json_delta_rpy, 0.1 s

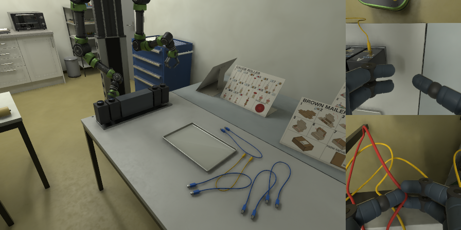R 335 -127 690, 38 7 -92, -17 99 0, 0, tips 0 -6 129, 12 6 131, -12 4 131. L 367 342 961, 8 -14 -99, -6 99 -14, 22, tips 0 20 130, 12 -19 131, -12 -19 130. Base. Camera 1759 -466 1479, -74 44 -51, 50 87 3

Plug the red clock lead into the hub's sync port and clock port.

{"right": {"position": {"x": 3.6, "y": -1.4, "z": 11.2}, "rotation": {"roll": 0.0, "pitch": -0.4, "yaw": 0.0}}}
